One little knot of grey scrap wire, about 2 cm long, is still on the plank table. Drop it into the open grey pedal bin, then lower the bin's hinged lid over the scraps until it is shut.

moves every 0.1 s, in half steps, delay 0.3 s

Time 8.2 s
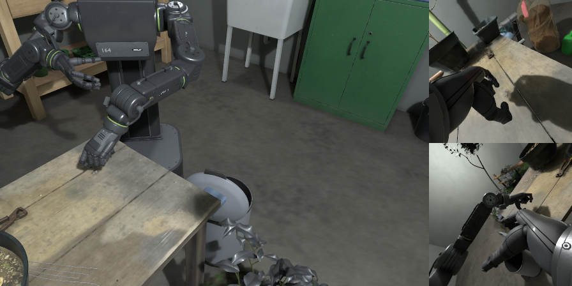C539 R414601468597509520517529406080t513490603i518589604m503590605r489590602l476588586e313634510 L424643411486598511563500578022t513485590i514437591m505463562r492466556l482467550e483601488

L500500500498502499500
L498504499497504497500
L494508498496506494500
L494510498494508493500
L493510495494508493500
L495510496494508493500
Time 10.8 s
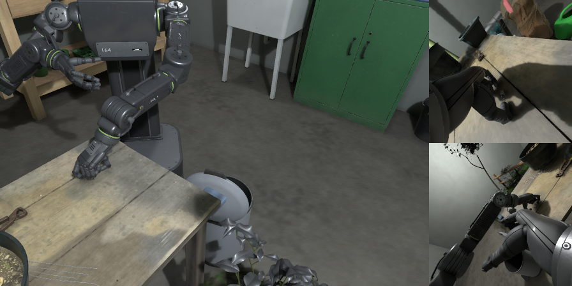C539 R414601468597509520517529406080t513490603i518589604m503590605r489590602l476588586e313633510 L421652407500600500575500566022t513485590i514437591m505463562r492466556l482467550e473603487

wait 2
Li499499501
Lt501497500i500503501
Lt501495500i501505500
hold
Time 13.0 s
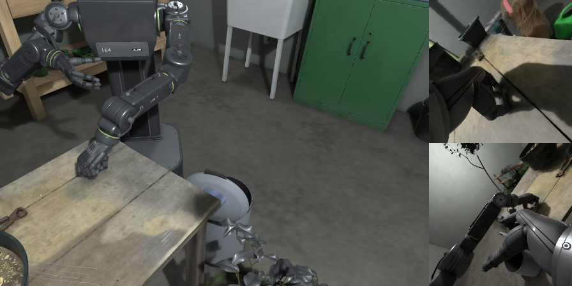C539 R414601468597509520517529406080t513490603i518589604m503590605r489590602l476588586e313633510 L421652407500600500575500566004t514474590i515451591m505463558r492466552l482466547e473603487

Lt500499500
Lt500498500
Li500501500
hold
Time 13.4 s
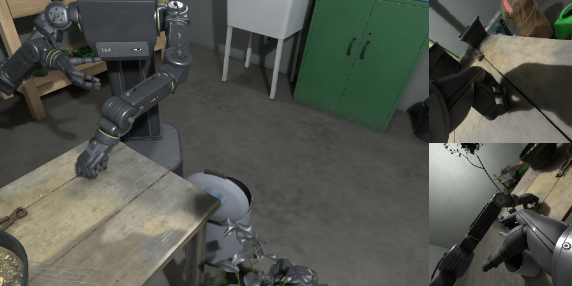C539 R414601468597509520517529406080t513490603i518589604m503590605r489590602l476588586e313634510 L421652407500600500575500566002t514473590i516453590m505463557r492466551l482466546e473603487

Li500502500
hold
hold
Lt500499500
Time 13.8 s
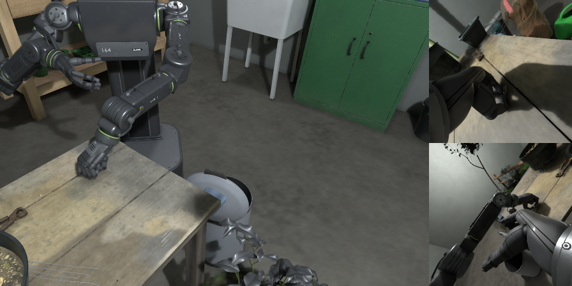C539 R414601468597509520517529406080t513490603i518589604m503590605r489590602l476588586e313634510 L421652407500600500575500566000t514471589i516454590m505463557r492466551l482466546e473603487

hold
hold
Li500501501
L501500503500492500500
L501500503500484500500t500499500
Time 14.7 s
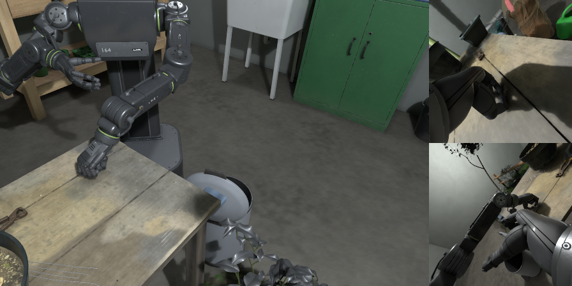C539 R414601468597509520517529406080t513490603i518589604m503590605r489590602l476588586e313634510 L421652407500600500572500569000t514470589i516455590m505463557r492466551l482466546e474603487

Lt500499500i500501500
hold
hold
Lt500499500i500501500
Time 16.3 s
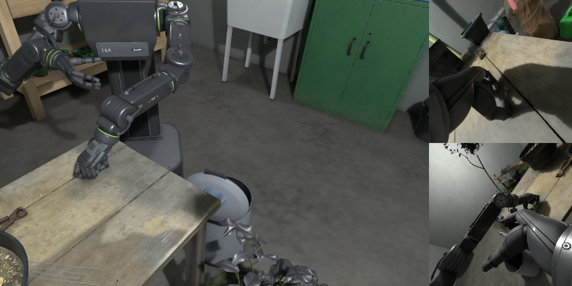C539 R414601468597509520517529406080t513490603i518589604m503590605r489590602l476588586e313634510 L421652407500600500572500570018t514482590i514439591m505463562r492467555l482466548e474603487

L501478503r500500498
L507464505504498506500t500498499m500500497r500500498
L514456508512498513500t500501500i500499501m500500503r500500502l500500501
L522460511520498521500r500500502
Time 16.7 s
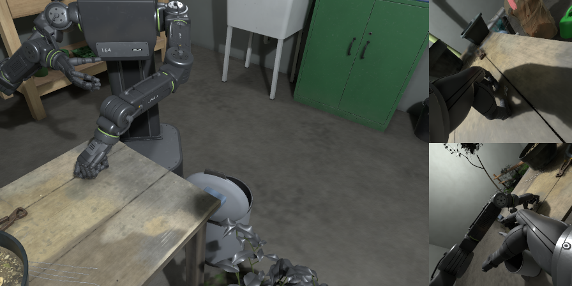C539 R414601468597509520517529406080t513490603i518589604m503590605r489590602l476588586e313634510 L421651407500600500572500570014t514479590i514442591m505463560r492466553l482467548e474603487

L522470511520498521500m500500503
L516480508515496517500r500500501l500500501
L510488506509496510500
L505494504505498504500l501501501
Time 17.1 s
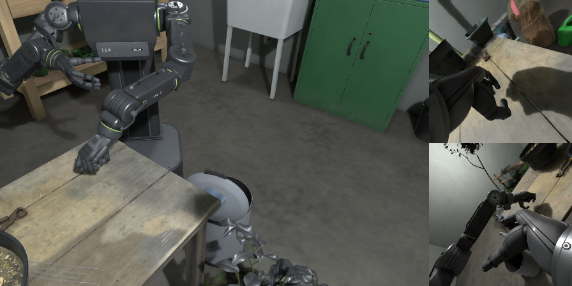C539 R415601468597509520517529406080t513490603i518589604m503590605r489590602l476588586e313634510 L423645408492599508571500570015t514480590i514441592m505463562r492466554l482467548e476601487

hold
hold
hold
R483498500 L498498506500490500500
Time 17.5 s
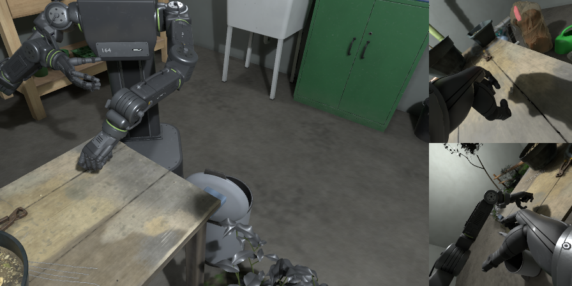C539 R415601468597509520517529406080t513490603i518589604m503590605r489590602l476588586e313634510 L424644408487598512570500571015t514480590i514441592m505463562r492466555l482467550e476601487

R464498499 L496498509500480500500
R437500497 L492498514500466500500
R420500495 L488498519500456500500
R404500493 L488498519499448502500
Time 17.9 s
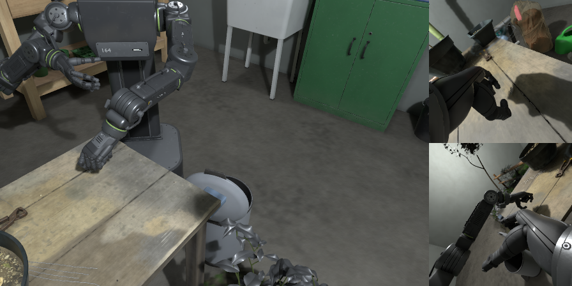C539 R412601467597509520517529406080t513490603i518589604m503590605r489590602l476588586e311632512 L423644409487598512567500574015t514480590i514441592m505463562r492466555l482468550e478601487

R396498492e435448580 L488498519499444502500e530488505
R390498491e453466582 L490498513499440502500
R388498491e477496575 L494498510500440500500
R388498491 L494498509500438500500
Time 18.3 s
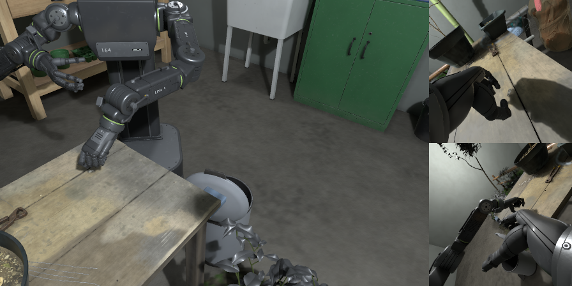C539 R398601466598509520517529406080t513490603i518589604m503590605r489590602l476588586e299624523 L421644411485599508545500589015t514480590i514441592m505463562r492466555l482468550e484601488

R388498491 L495500507500440500500
R397498494 L495498507499444502500
R410498495 L496498505499450502500
R428498498 L496498505500460500500
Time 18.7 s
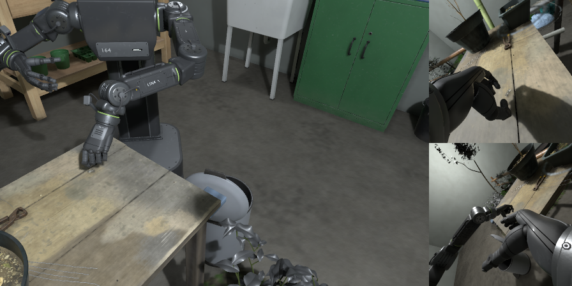C539 R380601464598509520516529406080t513490603i518589604m503590605r489590602l476588586e296624534 L420644412483599502513500599015t514480590i514441592m505463562r492466555l482468550e485599488

R445500498 L499498504500470500500
R466500500 L499498504500482500500
hold
hold
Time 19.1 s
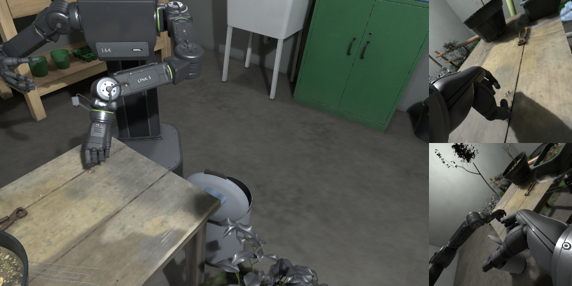C539 R367601463598509520517529406080t513490603i518589604m503590605r489590602l476588586e297628539 L419644412482598498489500599015t514480590i514441592m505463562r492466555l482468550e482599487

hold
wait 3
R503496503
hold
hold
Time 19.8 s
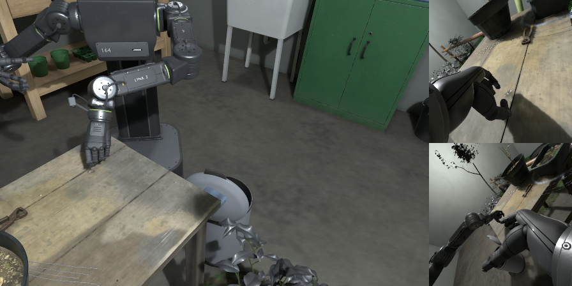C539 R365601463597509520517529406080t513490603i518589604m503590605r489590602l476588586e298628539 L419644413482598497485500599015t514480590i514441592m505463562r492466555l482468550e481599487

R503498503
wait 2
L500500500499498497500
L501506498500498496500
L500510496500496494500
L500512496503496493500
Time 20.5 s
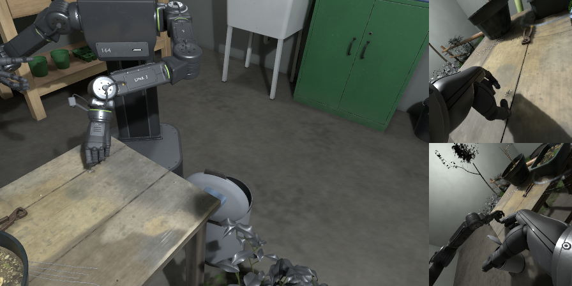C539 R365601463597509520517529406080t513490603i518589604m503590605r489590602l476588586e298628539 L419644413482598497485500599015t514480590i514441592m505463562r492466555l482468550e481599487

L498512495502494490500
L500512496502494490500
L500512496502494490500
L500512496501494492500
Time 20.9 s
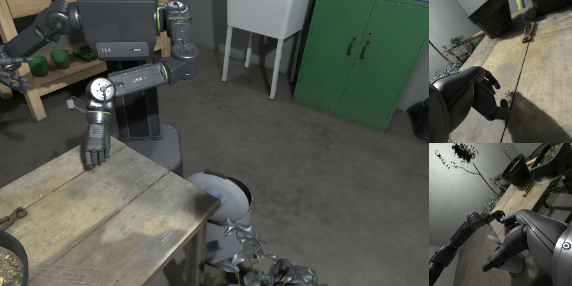C539 R365601463597509520517529406080t513490603i518589604m503590605r489590602l476588586e298628539 L419645412486599498483500599015t514480590i514441592m505463562r492466555l482468550e478599486

L500512494501494492500
L498512495501494492500
L500512496502494490500
L500512496502494490500
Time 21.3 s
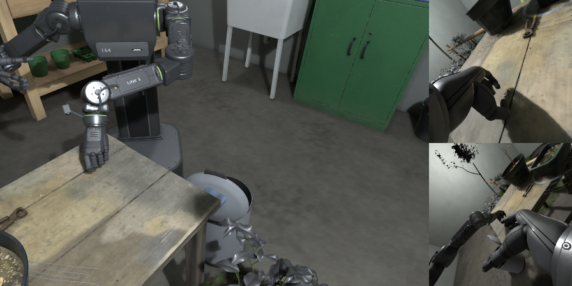C539 R365601463597509520517529406080t513490603i518589604m503590605r489590602l476588586e298628539 L419648411491600499480500598015t514480590i514441592m505463562r492466555l482468550e474599486

L500512496502496490500
L500510496501496492500
L500508496
L501508498
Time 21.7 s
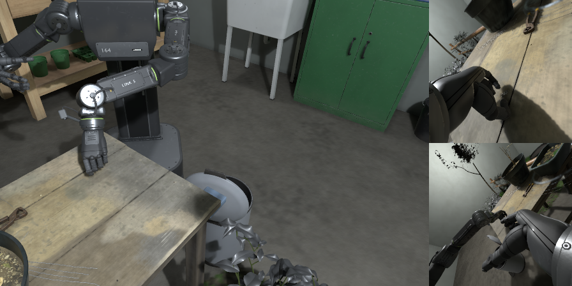C539 R365601463597509520517529406080t513490603i518589604m503590605r489590602l476588586e298628539 L419650409497600500476500597015t514480590i514441592m505463562r492466555l482468550e469599486

L500506500
L501506503
L501508503
L501498503
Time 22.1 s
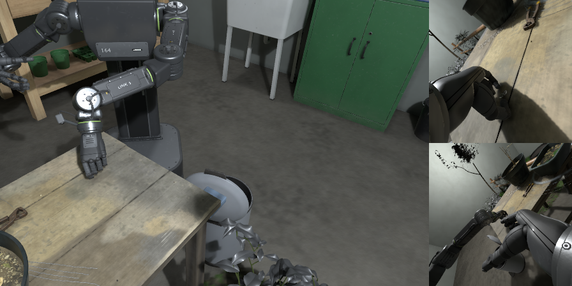C539 R365601463597509520517529406080t513490603i518589604m503590605r489590602l476588586e298628539 L419652409500600500475500597015t514480590i514441592m505463562r492466555l482468550e467600486

hold
hold
hold
hold
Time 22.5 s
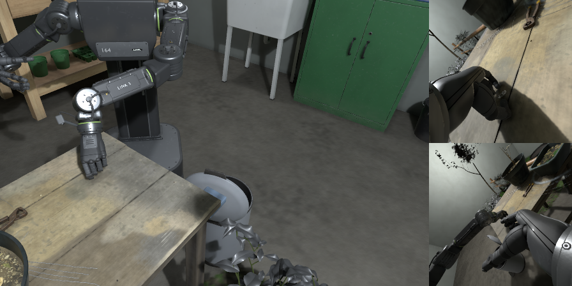C539 R365601463597509520517529406080t513490603i518589604m503590605r489590602l476588586e298628539 L419652409500600500475500597015t514480590i514441591m505463562r492466555l482468550e467600486

hold
Lt500499500i500501500
Lt500495500i500505500
hold
Li500505500
Li500505500
Lt500499500i500505500
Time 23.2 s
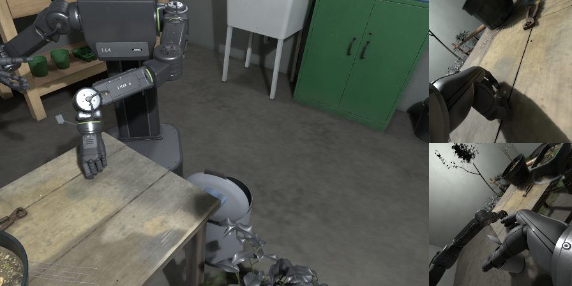C539 R365601463597509520517529406080t513490603i518589604m503590605r489590602l476588586e298628539 L419652409500600500475500597011t514478590i514444591m505463562r492466555l482468550e467600486

Lt500498500i500505500
Lt500497500i500505500
Lt500497500i500505500
Lt500497500i500505500
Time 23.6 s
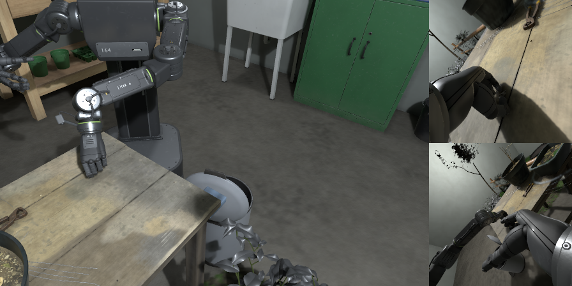C539 R365601463597509520517529406080t513490603i518589604m503590605r489590602l476588586e298628539 L419652409500600500475500597005t514475590i515450592m505463562r492466555l482468550e467600486

Lt500496500i500505500
Lt500499500i500501500
Lt501498498i501502498m500500499
Lm500500498r500500498l500499499
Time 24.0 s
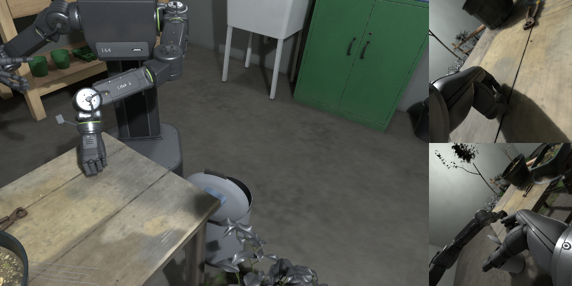C539 R365601463597509520517529406080t513490603i518589604m503590605r489590602l476588586e298628539 L419652409500600500475500597000t514472591i516455592m505463562r492466555l482468550e467600486

L501500503t501497499i501503499m500500497l500500498
L501500503t500497499m500500497r500500497l500500498
Ll500500498
hold
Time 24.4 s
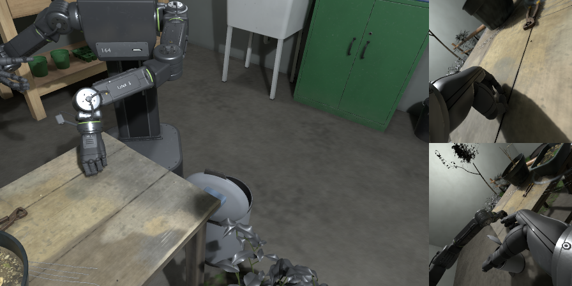C539 R365601463597509520517529406080t513490603i518589604m503590605r489590602l476588586e298628539 L419652409500600500475500597000t515472590i516456591m505463561r492466554l482467549e467600486

hold
Lm500500499r500499499l500499499
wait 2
L501500503500502500500
L501500503501508498500
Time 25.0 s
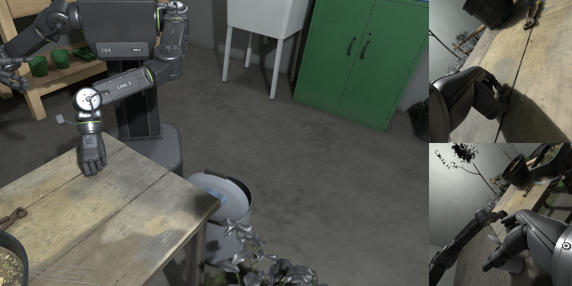C539 R365601463597509520517529406080t513490603i518589604m503590605r489590602l476588586e298628539 L419652409500600500475500597000t515472591i517456591m505463558r492466551l482466546e467600486

L501500503501518498500
L501500503501528498500
L503500503500536500500
L505500504500542500500
L509500506499546502500
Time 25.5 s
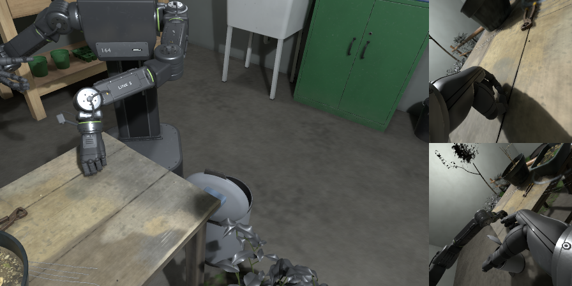C539 R365601463597509520517529406080t513490603i518589604m503590605r489590602l476588586e298628539 L419652409501600500482500598000t515472591i517456592m505463558r492466551l482466546e468600486

L510500508500550500500
L513500511500550500500
L516500515500550500500
L517500517499550502500
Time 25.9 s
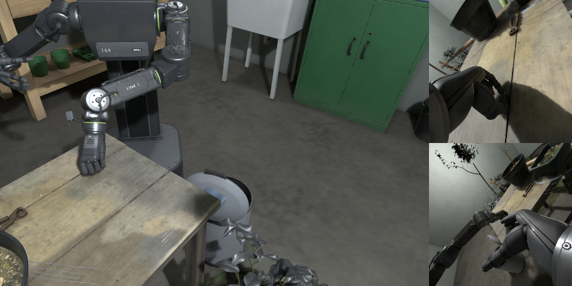C539 R365601463597509520517529406080t513490603i518589604m503590605r489590602l476588586e298628539 L419652409501600500507500600000t514471590i517456592m505463558r492466551l482466546e475601486

L519500518501550503500
L519500518502550501500
L521500519502550501500
L521500519500550500500
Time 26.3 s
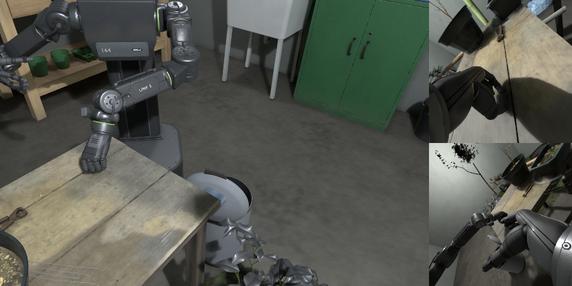C539 R365601463597509520517529406080t513490603i518589604m503590605r489590602l476588586e298628539 L422652411501600500534500594000t514471590i517456592m505463558r492466551l482466546e482602488

L522500521499550502500
L524500522499550502500
L524500522500550500500
L524500522500550500500
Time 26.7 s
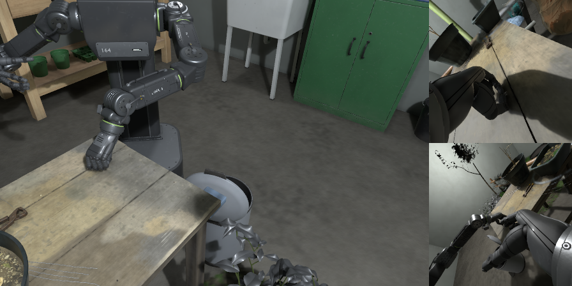C539 R365601463597509520517529406080t513490603i518589604m503590605r489590602l476588586e298628539 L425652414501600500558500581000t514471590i517456592m505463558r492466551l482466546e487603489

L522500521502550501500
L522500520502550501500t501496498
L521500519502550501500
L519500518500550500500
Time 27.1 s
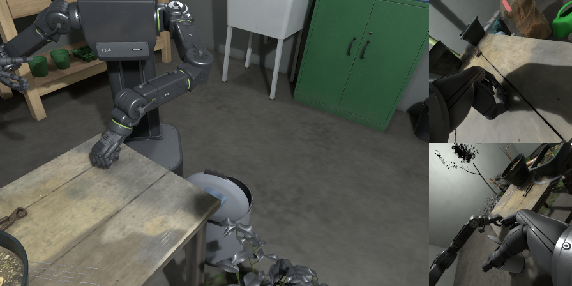C539 R365601463597509520517529406080t513490603i518589604m503590605r489590602l476588586e298628539 L428651417501600500578500562000t514471590i517456592m505463558r492466551l482466546e491605491

L517500517500550500500
L515500517500550500500
L514500514500550500500
L510500513500550500500
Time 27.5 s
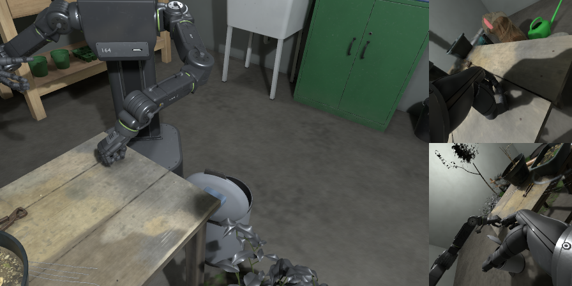C539 R365601463597509520517529406080t513490603i518589604m503590605r489590602l476588586e298628539 L431651420500600500592500538000t515471590i517456592m505463558r492466551l482466546e490606491

L507500509500548500500
L506500507500548500500
L502500505500548500500
L500502504503548499500
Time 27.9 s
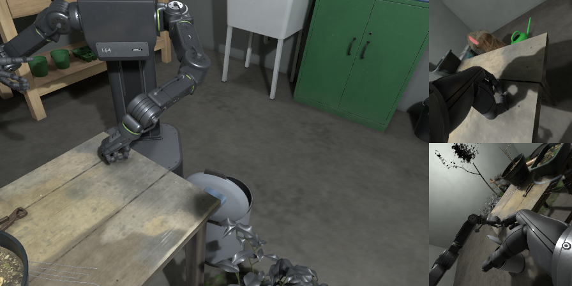C539 R365601463597509520517529406080t513490603i518589604m503590605r489590602l476588586e298628539 L433651422500600499599500512000t515471590i517456592m505463558r492466551l482466546e486606490

L498502506503542499500
L499500504501534498500
L502498501
L505496498
